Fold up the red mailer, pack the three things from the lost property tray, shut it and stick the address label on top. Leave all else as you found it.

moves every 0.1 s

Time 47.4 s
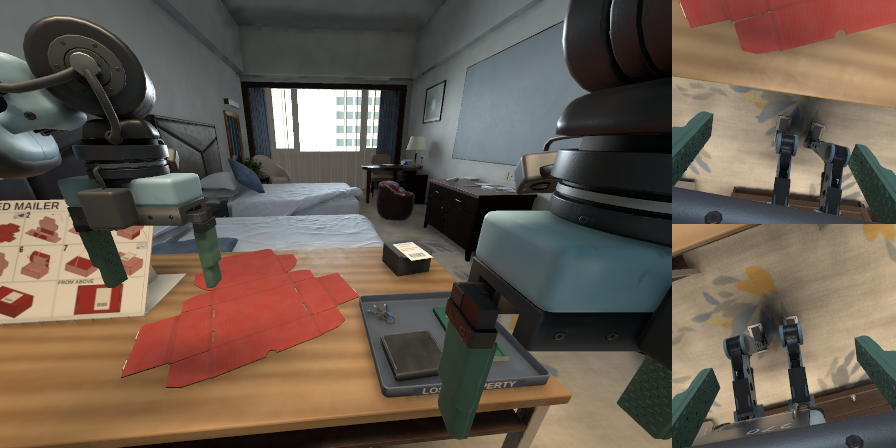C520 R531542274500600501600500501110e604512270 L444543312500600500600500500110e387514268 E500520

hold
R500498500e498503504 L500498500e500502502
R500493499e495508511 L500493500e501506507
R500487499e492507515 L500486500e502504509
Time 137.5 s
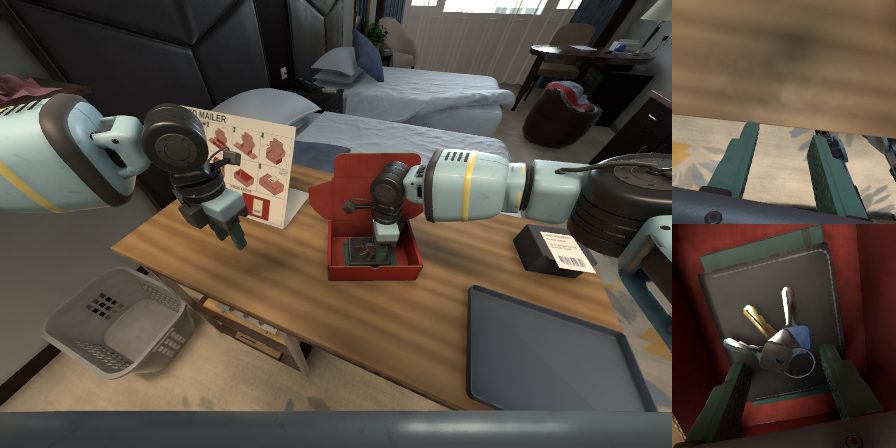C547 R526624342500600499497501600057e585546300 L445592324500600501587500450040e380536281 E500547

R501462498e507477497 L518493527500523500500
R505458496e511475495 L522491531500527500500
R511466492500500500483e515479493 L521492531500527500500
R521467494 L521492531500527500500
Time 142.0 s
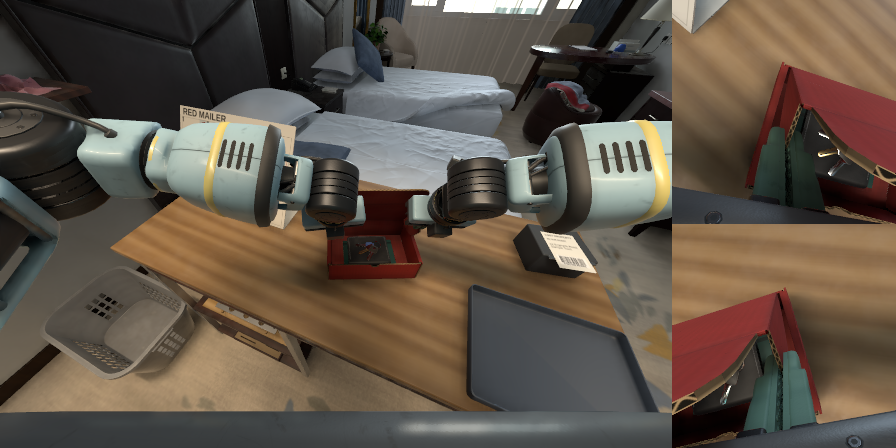C547 R545598339499584554600504496002e612524282 L496599339499584554599495509002e423532301 E500547

R501520488521501500500 L498522488522499501500
R501521490521500501500 L498523491522499501500
R501521492520500501500e505542503 L499523493521499500500
R501519494517500501500e505545500 L499521495519499500500
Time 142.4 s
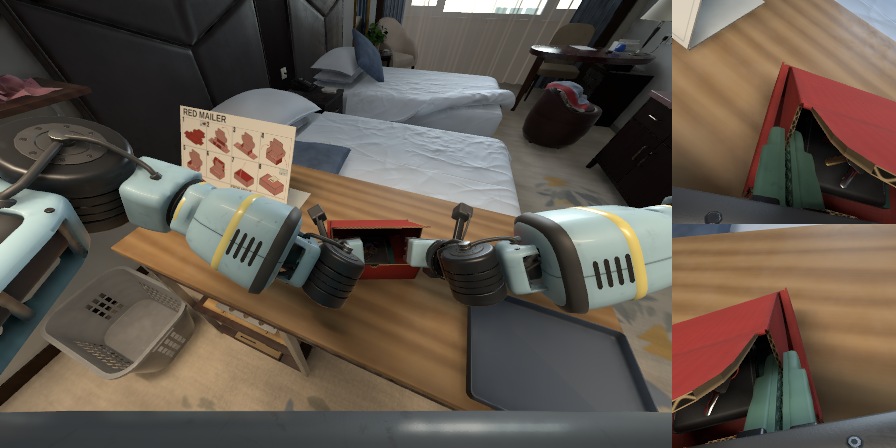C547 R545607335498560580600506498002e614538284 L496608335499561579600493507002e429539302 E500547

R501514496513500501500e505537497 L499516497514499500500
R501509498507500501500 L499511498508499500500
R500504500502500501500 L498506499503499500500
R500502500
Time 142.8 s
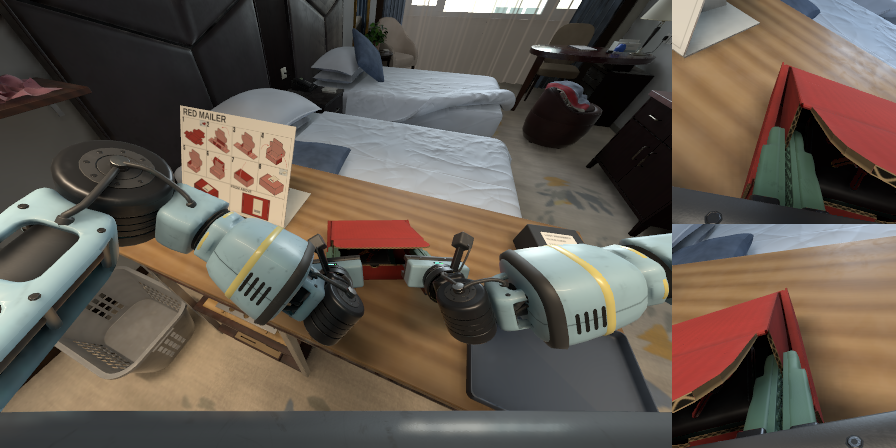C547 R545611334498548588600507499002e615550283 L496612333499548588600492506002e434545303 E500547

hold
hold
L500500500500500500500
hold
hold
hold
L500500500
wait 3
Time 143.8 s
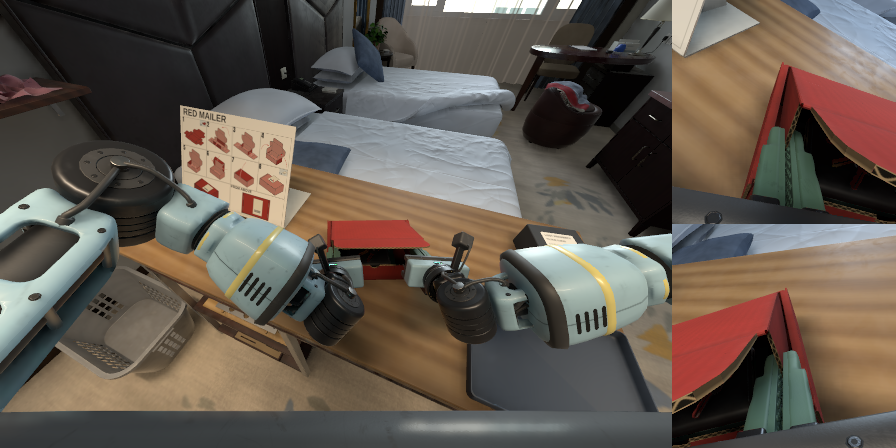C547 R545611334498548588600507499002e615550283 L496612333499548588600492506002e434545303 E500547

R500501500499500500524 L500500500500500500524
hold
R500500501
hold
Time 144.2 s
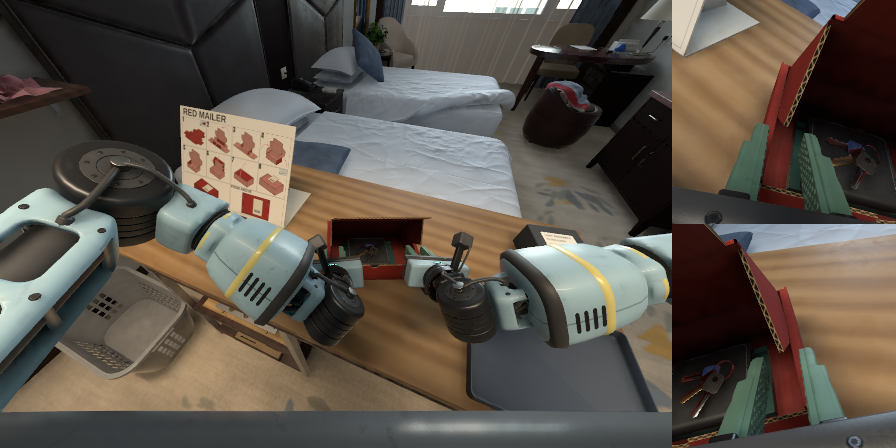C547 R545611334498548587600507499026e615550283 L496612333499548588600492506026e434545303 E500547

hold
hold
R501499499 L498500500500500500504
R514496493e517504484 L486498494500499500500
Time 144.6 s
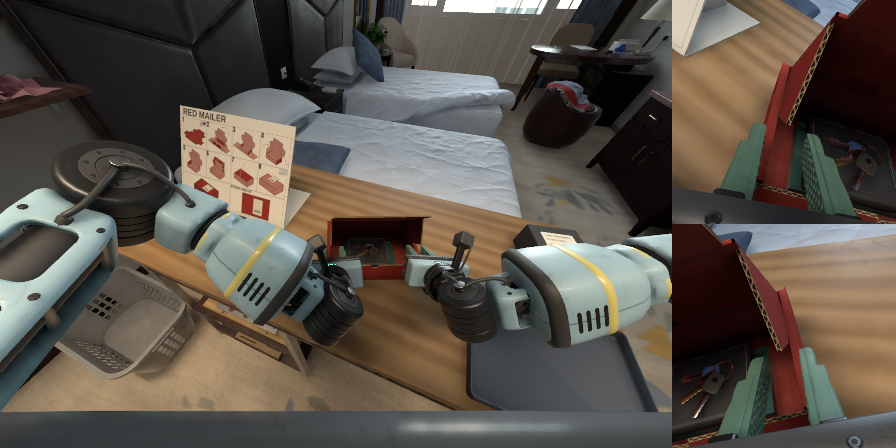C547 R546611334498549587600507499026e615549283 L496612333499548588600492506030e434545303 E500547

R528492487500500500474e533504467 L472495487
R528488488497495497500e535496461 L472494491497500498500
R520483495495489492500e529486464 L478495500493501494500
R513478503492483487500e522476469 L482497513486503489500
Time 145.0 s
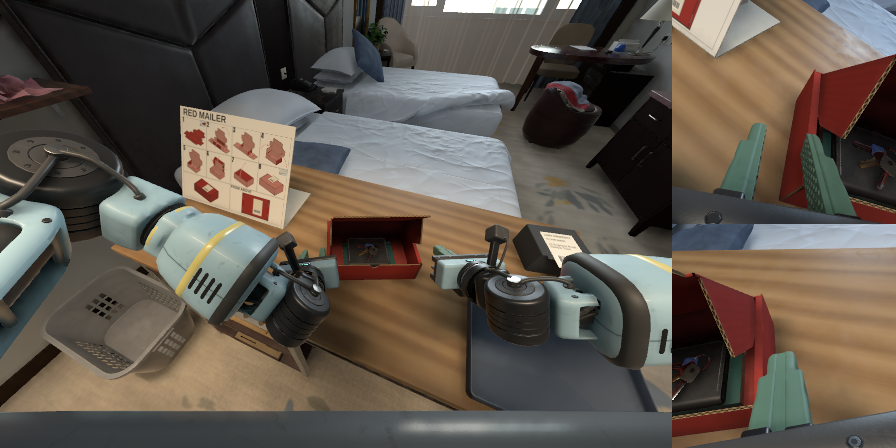C547 R557605330493554584600499510000e629548268 L484610331503555584599486506030e421541301 E500547

R509473507489478484500 L484497523481504485500
R506471506488476483500 L487497528478505482500
R504471505488476483500 L491499530477505481500e457487481
R501474503490479485500 L495499532480505483500e476488487
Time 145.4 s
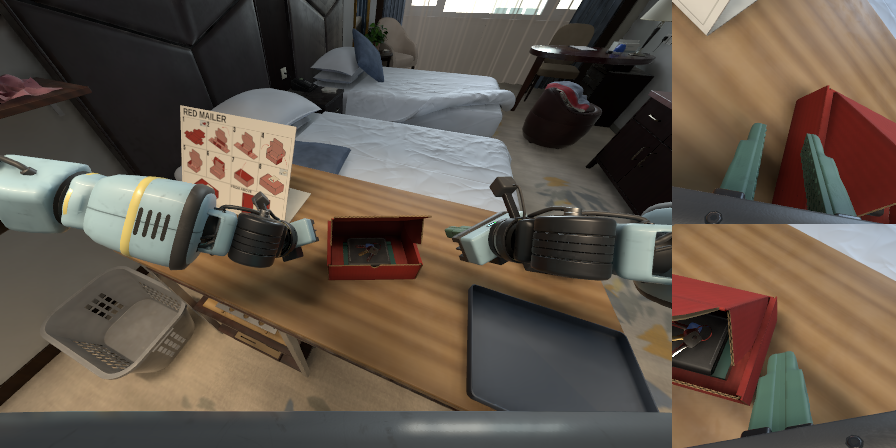C547 R559592332481570569587479545000e634533258 L479609343525575562593463508030e399535294 E500547

R498479501492484487500 L499501531484504486500e490493494
R497483500493486488500 L501503530486503488500e498501499
R496484499493487488500e494488506 L501505529487503489500e500511502
R491479498494487487500e492492510 L504504528488503489500e503522504
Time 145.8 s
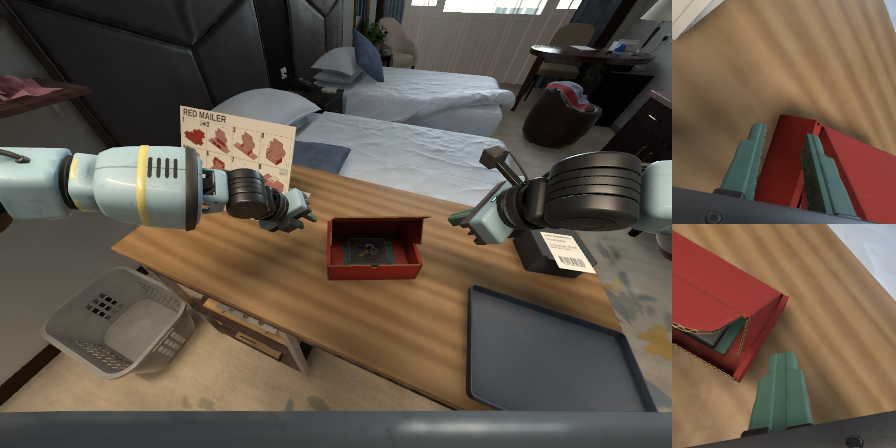C547 R558584332481579559572471563000e631524259 L479610355539580546586451512030e397535293 E500547

R488479495494487486500e488491515 L506507526487503489500e505533505
R484476495494486485500e484486518 L509505525488504488500e510539506
R477476493493484481500 L515509522489507488500
R469475491493481478500 L524512519492510489500
